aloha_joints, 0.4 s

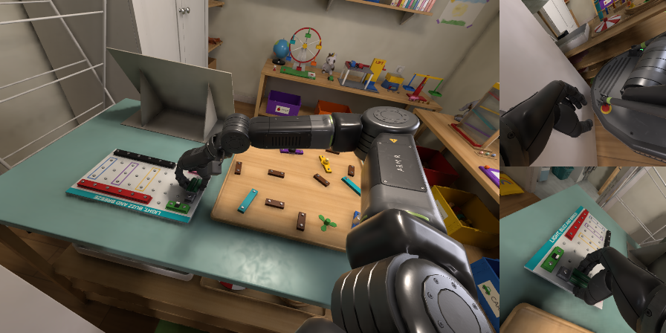R joints 114 70 -114 111 84 -40 9, 511 -278 793, 1 0 -100, 82 57 1, 29, tips 15 23 124, 24 67 125, 6 67 125, -10 43 56, -22 41 51. L joints -54 23 1 95 128 -27 -127, 23 255 439, 5 -17 -99, -84 53 -13, 31, tips 15 -23 124, 21 -70 126, 4 -70 125, -12 -71 122, -28 -73 109. Torso joints 163. Base. Head -45 34. Camera 148 -63 1249, 47 -59 -66, -69 -71 13
[-0.946, 0.404, 0.022, 1.663, 2.228, -0.468, -2.224, 0.33, 0.015, -0.023, 0.124, 0.021, -0.070, 0.126, 0.004, -0.070, 0.125, -0.012, -0.071, 0.122, -0.028, -0.073, 0.109, 1.987, 1.214, -1.984, 1.929, 1.472, -0.706, 0.151, 0.30, 0.015, 0.023, 0.124, 0.024, 0.067, 0.125, 0.006, 0.067, 0.125, -0.010, 0.043, 0.056, -0.022, 0.041, 0.051, 0.163, 0.000, 0.000, 0.000, -0.785, 0.594]

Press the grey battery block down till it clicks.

[-0.947, 0.407, 0.021, 1.669, 2.227, -0.462, -2.220, 0.32, 0.015, -0.023, 0.124, 0.021, -0.070, 0.126, 0.004, -0.070, 0.125, -0.012, -0.070, 0.122, -0.028, -0.073, 0.109, 1.957, 1.204, -1.993, 1.916, 1.455, -0.676, 0.152, 0.15, 0.022, 0.072, 0.099, 0.020, 0.041, 0.115, 0.005, 0.043, 0.114, -0.010, 0.043, 0.055, -0.021, 0.041, 0.052, 0.162, 0.000, 0.000, 0.000, -0.785, 0.594]
